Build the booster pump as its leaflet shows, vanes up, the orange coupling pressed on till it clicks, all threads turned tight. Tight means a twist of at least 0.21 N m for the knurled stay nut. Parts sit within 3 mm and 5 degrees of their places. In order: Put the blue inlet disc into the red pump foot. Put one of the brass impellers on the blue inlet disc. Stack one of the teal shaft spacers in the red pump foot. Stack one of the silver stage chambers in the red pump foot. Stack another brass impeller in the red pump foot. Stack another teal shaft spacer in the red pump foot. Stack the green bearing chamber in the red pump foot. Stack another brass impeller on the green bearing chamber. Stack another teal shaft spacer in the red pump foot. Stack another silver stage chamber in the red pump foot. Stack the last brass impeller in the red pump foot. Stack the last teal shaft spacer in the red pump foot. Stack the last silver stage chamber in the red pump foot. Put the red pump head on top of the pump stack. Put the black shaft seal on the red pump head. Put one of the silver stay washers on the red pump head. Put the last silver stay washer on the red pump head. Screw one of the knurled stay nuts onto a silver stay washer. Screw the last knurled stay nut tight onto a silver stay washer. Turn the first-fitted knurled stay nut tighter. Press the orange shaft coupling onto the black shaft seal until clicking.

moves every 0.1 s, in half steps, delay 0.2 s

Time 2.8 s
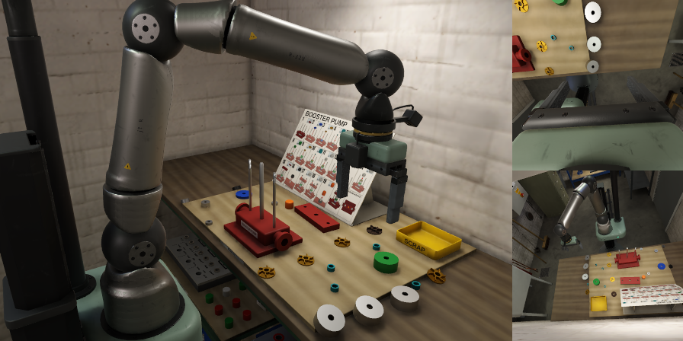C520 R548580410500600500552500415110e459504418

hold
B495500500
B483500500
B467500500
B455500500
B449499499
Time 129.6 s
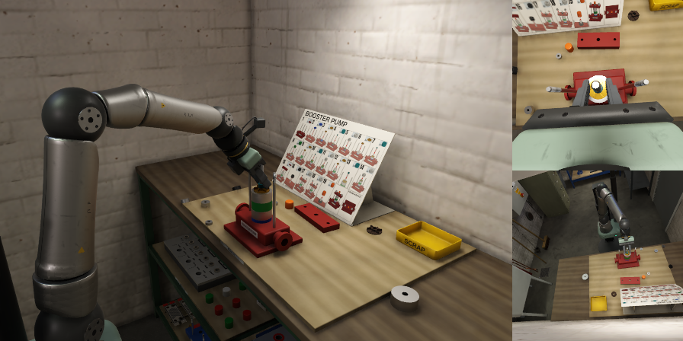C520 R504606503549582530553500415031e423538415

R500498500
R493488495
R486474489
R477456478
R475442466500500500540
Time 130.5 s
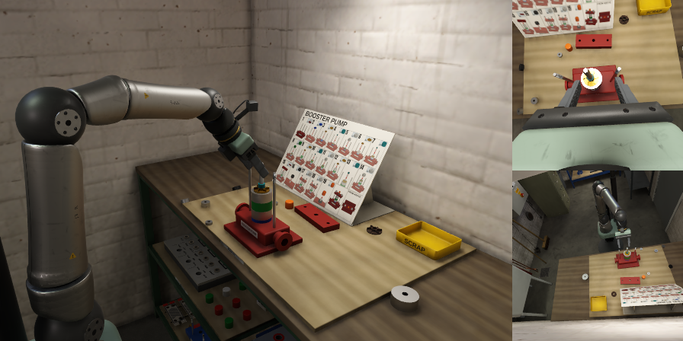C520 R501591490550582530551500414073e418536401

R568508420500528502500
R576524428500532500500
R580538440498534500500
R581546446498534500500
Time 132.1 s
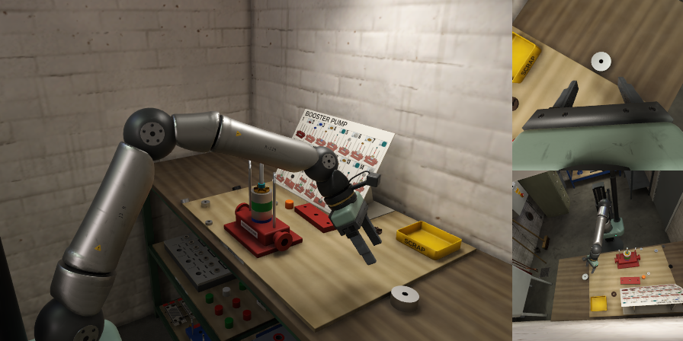C520 R569626438551582474454500411076e454554435

R549532468500522498500
R529520480500514498500
R515508491
hold
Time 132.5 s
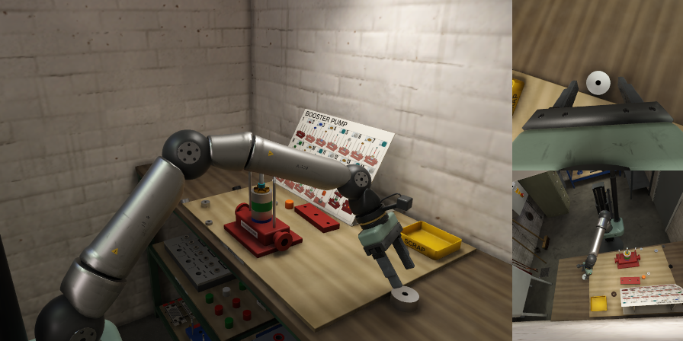C520 R580633431545582465439500421076e466564439

hold
R498498500500500500500
hold
R500500500
hold
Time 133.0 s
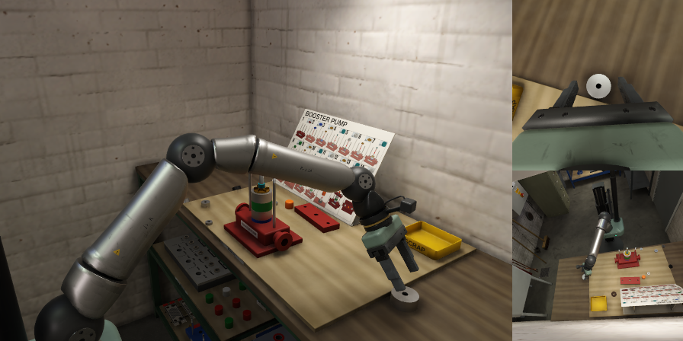C520 R581633431545582465438500421076e467565439

hold
R500512500
R500528500
R500544500
R500550500
R500542500
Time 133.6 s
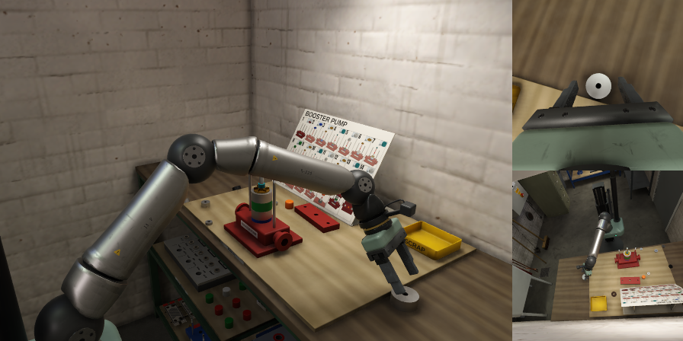C520 R581637431545582465438500421076e468567440

R500526500
R498514500
hold
R500500500
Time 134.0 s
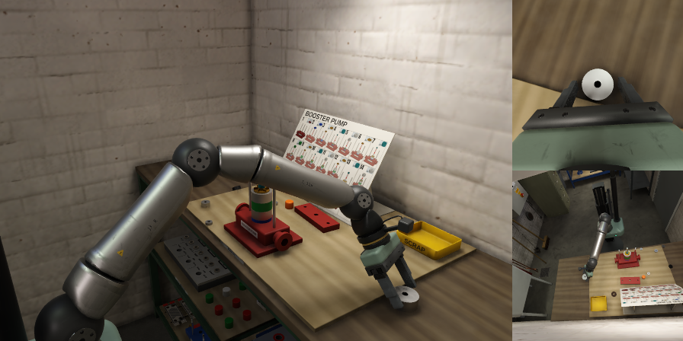C520 R581646431545582465438500421076e469569441

R502500500500500500476
hold
hold
hold
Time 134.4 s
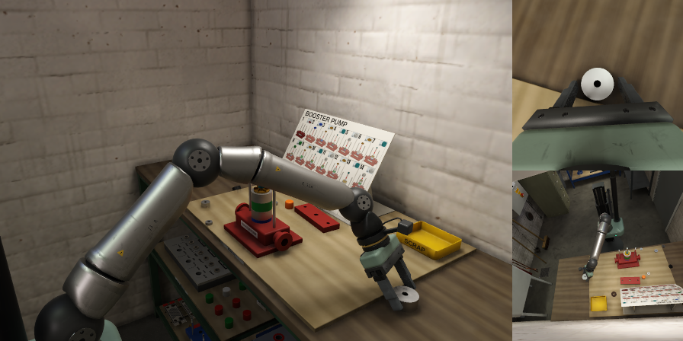C520 R581646431545582465438500421061e469569441

hold
hold
R498486500
R496468503
R490442510500494500500
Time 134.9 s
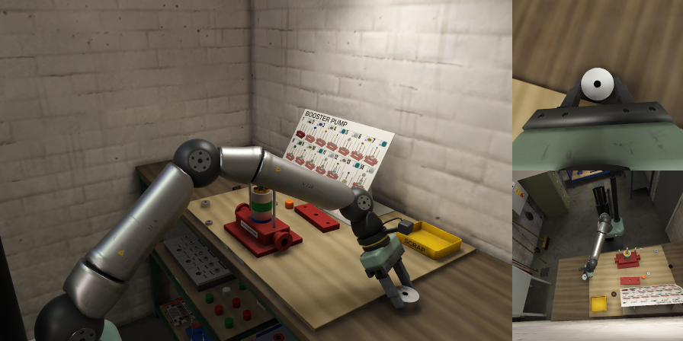C520 R581645431545582465438500421058e469568441

R479426520500486500500
R464424534500476500500
R453432544500470500500
R449436551500466500500
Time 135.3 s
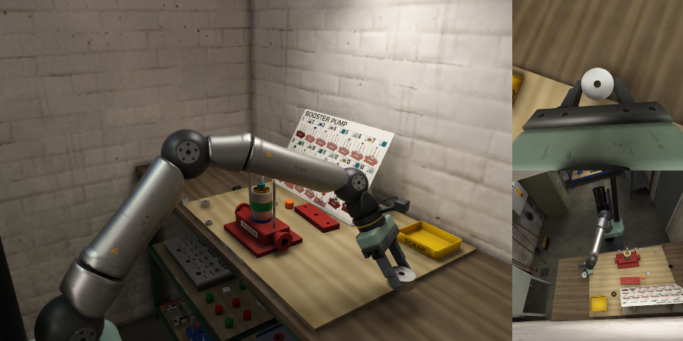C520 R576631435549582470447500415058e461560437

R447438553500464500500
R447438551500464500500
R447438551500466500500
R447438551500466500500
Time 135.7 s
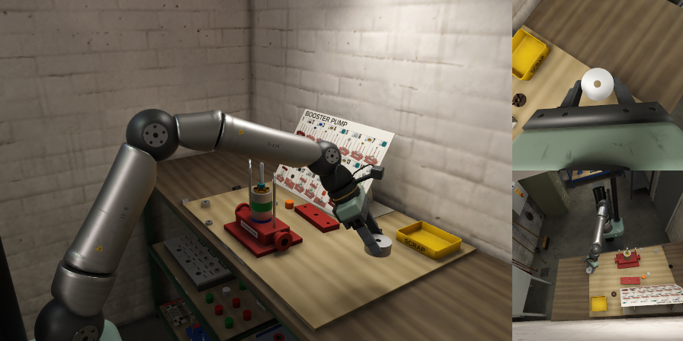C520 R564616447555582484472500404058e447549430

R445438553500464500500
R444438549500466500500
R445436551500466502500
R445438553500464502500
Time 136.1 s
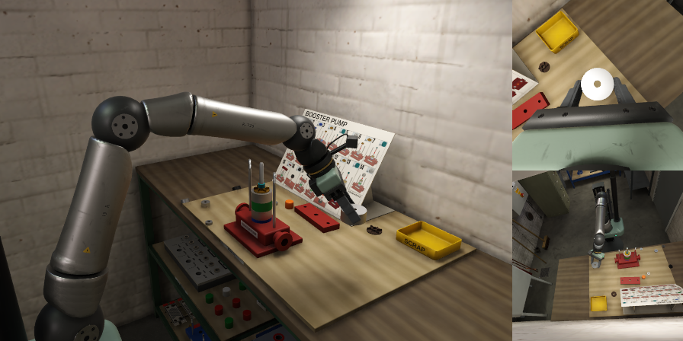C520 R552603458558582499499500400058e437542421

R445438553500464500500
R439440555500466500500
R436444557500468500500
R433450562500470500500
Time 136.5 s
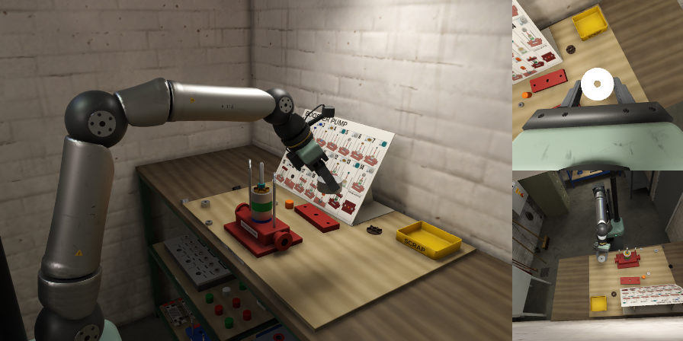C520 R539589470555582515526500403058e430539414

R427458565500472500500
R423470566500476500500
R423480566500482500500
R423492568500486500500
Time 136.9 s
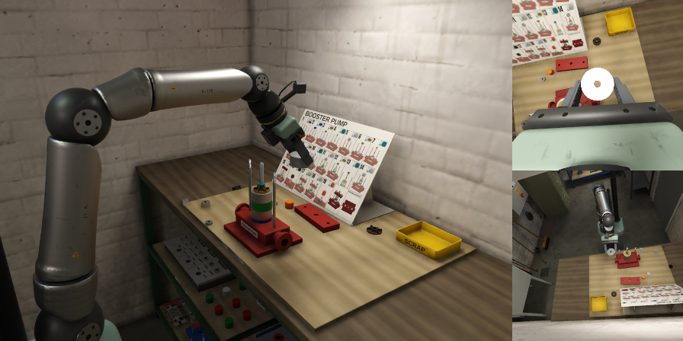C520 R523579485551582526546500411058e425538410

R423500566500490500500
R435512555
R449524542
R470530526
